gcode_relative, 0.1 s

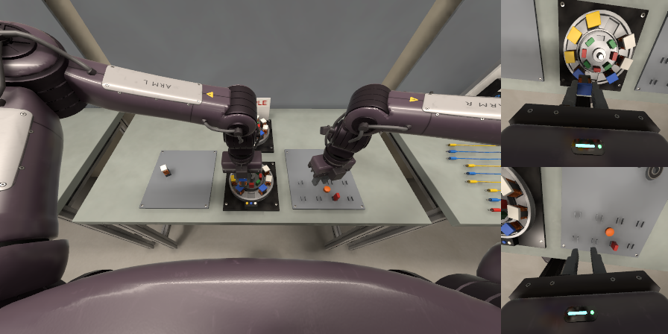R 408 -231 118, -1 0 -100, 22 -98 0, 23. L 416 24 118, 0 1 -100, 1 -100 -1, 25. Base. Head 0 55. Camera 128 -2 610, 56 0 -83, 0 -100 0

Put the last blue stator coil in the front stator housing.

T1 G91 G1 X-3.4 Y-22.2 Z-5.0 A0.3 B-0.1 C-3.2 S22.9
T2 G91 G1 X-4.7 Y-8.8 Z-9.4 A-0.3 B0.0 C-0.8 S0.3
